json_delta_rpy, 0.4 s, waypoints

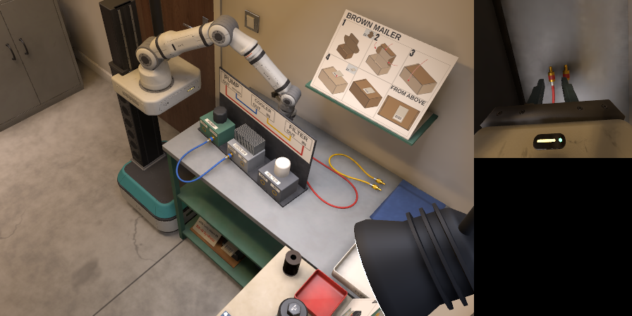R 629 227 75, -19 3 -98, 17 99 0, 34. Base. Camera 1383 -903 1374, -44 50 -75, 73 68 2

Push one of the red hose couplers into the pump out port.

{"arm": {"position": {"x": 8.1, "y": -6.6, "z": -4.8}, "rotation": {"roll": -0.2, "pitch": -1.0, "yaw": 1.0}}, "base": {"forward": 0.1, "left": 0.0, "turn_left": 0.0}}
